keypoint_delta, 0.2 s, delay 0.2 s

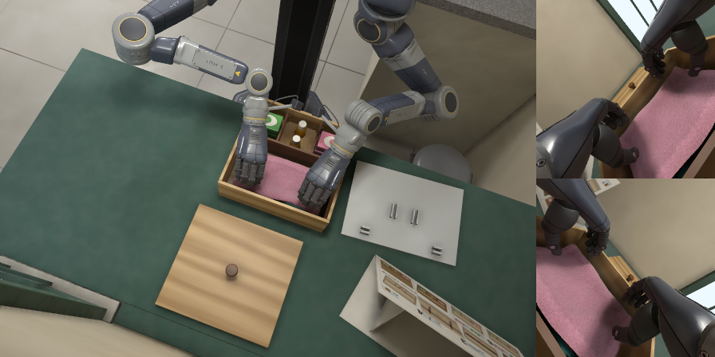R 31 1039 418, -10 95 -28, 2 -28 -96, 47, tips 15 16 125, 21 78 126, 4 78 126, -12 78 122, -28 81 109. L 180 1039 366, -10 95 -28, 62 28 73, 47, tips 15 -15 125, 21 -78 125, 4 -78 125, -12 -78 121, -27 -81 109. Base. Camera 1130, 6 93 36, 100 -7 0

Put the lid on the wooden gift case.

R497480492505502519505508508t500499500i500500500m500501500r500501500l500501500 L498478492508501519502506510t500501500i500499500m500499500r500499500l500499500 B500500500
